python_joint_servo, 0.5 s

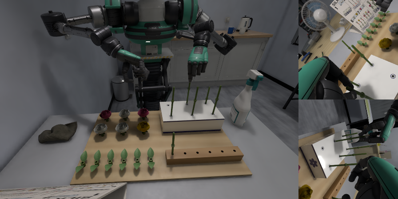R joints 81 66 -88 121 95 -38 -65, 448 -104 1022, 53 11 -84, -20 98 1, 15, tips 17 26 106, 18 67 107, 7 44 74, -10 40 66, -22 39 60. L joints 26 51 -30 134 44 -78 26, 412 134 1010, 4 -1 -100, -88 47 -4, 0, tips 16 -38 124, 16 -55 126, 7 -45 63, -10 -43 56, -22 -42 51. Torso joints 331. Base. Camera 961 -97 1272, -84 6 -54, 9 100 -3
right.servo_j([1.422, 1.151, -1.538, 2.104, 1.664, -0.668, -1.130])
right.gripper.move(0.015)
right.move_thumb(0.017, 0.026, 0.106)
right.move_index(0.018, 0.067, 0.107)
right.move_middle(0.007, 0.044, 0.074)
right.move_ring(-0.010, 0.040, 0.066)
right.move_little(-0.022, 0.039, 0.060)
left.servo_j([0.454, 0.886, -0.521, 2.333, 0.765, -1.361, 0.456])
left.gripper.move(0.000)
left.move_thumb(0.016, -0.038, 0.124)
left.move_index(0.016, -0.055, 0.126)
left.move_middle(0.007, -0.045, 0.063)
left.move_ring(-0.010, -0.043, 0.056)
left.move_little(-0.022, -0.042, 0.051)
torso.move(0.331)
base.move(0.000, 0.000, 0.000)

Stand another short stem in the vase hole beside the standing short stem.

right.move_thumb(0.017, 0.025, 0.106)
right.move_index(0.018, 0.068, 0.107)
right.move_ring(-0.010, 0.040, 0.065)
right.move_little(-0.021, 0.039, 0.060)
left.servo_j([0.431, 0.896, -0.522, 2.333, 0.754, -1.338, 0.454])
left.gripper.move(0.001)
left.move_thumb(0.017, -0.048, 0.121)
left.move_index(0.018, -0.043, 0.122)
left.move_ring(-0.011, -0.043, 0.056)
left.move_little(-0.021, -0.042, 0.051)
